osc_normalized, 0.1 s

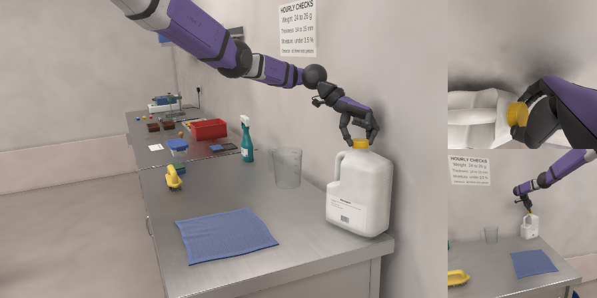R 633 102 267, -13 -44 -89, 95 -30 0, 39, tips 11 17 122, 22 72 123, 5 71 123, -8 29 64, -17 31 56. Base. Camera -23 -741 579, 26 92 -29, 95 -30 -8

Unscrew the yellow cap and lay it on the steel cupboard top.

[-0.009, 0.003, 0.001, 0.001, 0.000, 0.072, 0.48, 0.000, 0.000, 0.000, 0.000, 0.000, 0.000, 0.000, 0.000, 0.000, 0.000, 0.000, 0.000, 0.000, 0.000, 0.000, 0.000, 0.000, 0.000]
